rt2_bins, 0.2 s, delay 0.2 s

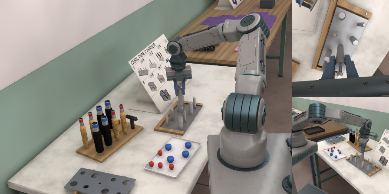R 279 -514 138, 0 0 -100, -99 -11 0, 20. Base. Camera 194 993 906, 14 -88 -46, -99 -11 -10

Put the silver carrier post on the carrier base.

0 128 128 123 128 128 128 219 128 128 128
